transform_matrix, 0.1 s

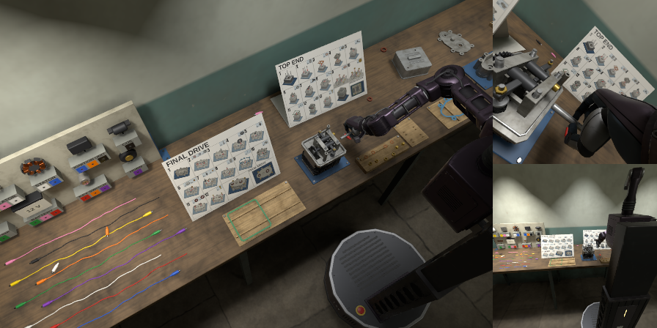R 482 -1 155, 0 0 -100, 100 -3 0, 0, tips 15 29 90, 16 47 92, 6 38 53, -8 36 47, -18 35 43. Base. Camera -44 699 1407, 44 -20 -88, -49 -87 -5
matrix: 0.033 0.999 -0.003 0.482 0.999 -0.033 0.005 -0.001 0.004 -0.003 -1.000 0.155; gripper: 0.000; thumb: 0.015 0.029 0.090; index: 0.016 0.047 0.092; middle: 0.006 0.038 0.053; ring: -0.008 0.036 0.047; little: -0.018 0.035 0.043
base: 0.000 0.000 0.000

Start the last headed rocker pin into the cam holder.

matrix: 0.053 0.999 -0.006 0.481 0.999 -0.053 -0.005 0.010 -0.005 -0.005 -1.000 0.156; thumb: 0.016 0.035 0.088; index: 0.017 0.041 0.088; ring: -0.008 0.036 0.046
